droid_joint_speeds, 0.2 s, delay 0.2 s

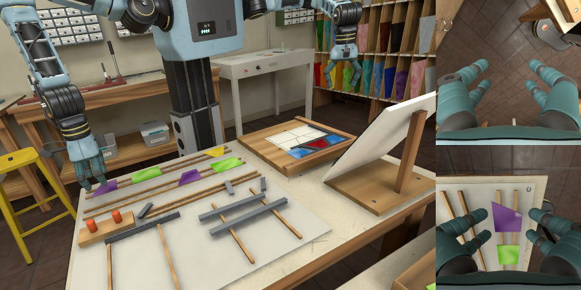R joints 15 118 -80 120 89 -24 -159, 173 -506 888, 0 0 -100, -97 25 0, 53, tips 19 -35 117, 19 35 117, -19 35 118, -19 -35 117. L joints 104 78 -121 118 -96 73 -109, 395 332 980, 0 0 -100, -86 -51 0, 58, tips 19 37 131, 19 -37 131, -19 -37 131, -19 37 131. Torso joints 797. Base. Camera 818 -554 1211, -74 52 -43, 62 77 -13

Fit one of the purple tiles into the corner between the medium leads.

[-0.01, -0.01, 0.00, 0.01, -0.06, 0.01, 0.07, 0.52, 0.000, 0.000, 0.000, 0.000, 0.000, 0.000, 0.000, 0.000, 0.000, 0.000, 0.000, 0.000, 0.00, 0.00, 0.00, 0.00, 0.00, 0.00, 0.00, 0.48, 0.000, 0.000, 0.000, 0.000, 0.000, 0.000, 0.000, 0.000, 0.000, 0.000, 0.000, 0.000, 0.000, 0.000, 0.000, 0.00]
